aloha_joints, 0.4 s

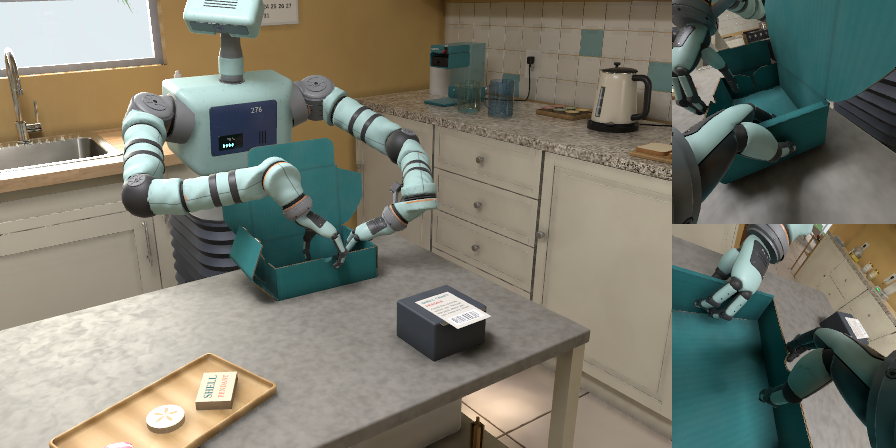R joints 67 35 -52 91 83 -81 47, 542 -26 66, -14 1 -99, 77 63 -10, 54, tips 13 6 105, 17 73 105, 3 73 105. L joints 68 37 -60 61 153 -107 -17, 471 110 33, -56 3 -83, 5 100 0, 4, tips 14 -38 104, 19 -54 105, 3 -55 102. Torso joints 226. Base. Camera 1636 -645 605, -81 48 -34, 52 85 -3
[1.193, 0.648, -1.044, 1.070, 2.667, -1.859, -0.294, 0.05, 0.014, -0.038, 0.104, 0.019, -0.054, 0.105, 0.003, -0.055, 0.102, 1.167, 0.616, -0.909, 1.581, 1.453, -1.410, 0.817, 0.67, 0.013, 0.006, 0.105, 0.017, 0.073, 0.105, 0.003, 0.073, 0.105, 0.226, 0.000, 0.000, 0.000]

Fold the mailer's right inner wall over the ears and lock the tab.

[1.203, 0.544, -1.013, 0.928, 2.654, -1.984, -0.285, 0.00, 0.017, -0.062, 0.090, 0.017, -0.038, 0.099, 0.004, -0.054, 0.102, 1.169, 0.613, -0.908, 1.570, 1.457, -1.408, 0.807, 0.65, 0.013, 0.006, 0.105, 0.019, 0.070, 0.105, 0.003, 0.073, 0.105, 0.225, 0.000, 0.000, 0.000]
